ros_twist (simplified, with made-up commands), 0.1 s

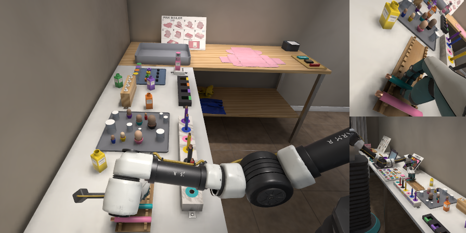R 586 -264 30, 0 0 -100, -1 -100 0, 11, tips 15 33 124, 24 58 126, 6 59 125, -10 40 63, -21 39 57. Base. Camera 479 109 620, -3 -82 -57, -100 1 3

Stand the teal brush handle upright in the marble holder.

twist: {linear: {x: -0.001, y: 0.002, z: 0.060}, angular: {x: 0.00, y: 0.00, z: 0.00}}
gripper: {position: 0.000}
thumb: {thumb_x: 0.000, thumb_y: 0.000, thumb_z: 0.000}
index: {index_x: 0.000, index_y: 0.000, index_z: 0.000}
middle: {middle_x: 0.000, middle_y: 0.000, middle_z: 0.000}
ring: {ring_x: 0.000, ring_y: -0.001, ring_z: -0.011}
little: {little_x: 0.000, little_y: 0.004, little_z: -0.011}
cmd_vel: {linear: {x: 0.000, y: 0.000}, angular: {z: 0.00}}
